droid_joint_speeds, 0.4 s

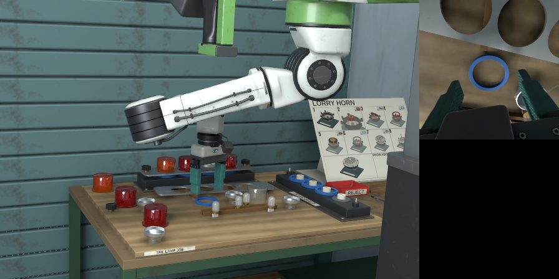R joints -72 72 98 114 -70 -90 -63, 692 76 58, 0 0 -100, 34 -94 0, 80. Torso joints 482. Base. Camera -745 737 511, 89 -41 -20, -41 -91 5

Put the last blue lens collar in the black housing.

[-0.01, -0.07, 0.13, -0.08, 0.11, 0.11, 0.04, 0.15, 0.002, 0.000, 0.000, 0.000]
